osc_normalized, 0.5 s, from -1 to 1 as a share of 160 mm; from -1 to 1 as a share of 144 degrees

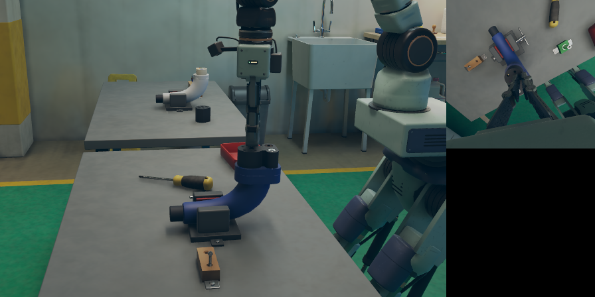R 453 217 193, -1 -1 -100, -28 -96 1, 8. Base. Camera 662 1175 476, -15 -94 -30, -99 15 2

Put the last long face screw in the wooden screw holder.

[-0.002, 0.001, 0.006, 0.003, 0.000, 0.252, 1.00, 0.000, 0.000, 0.000]
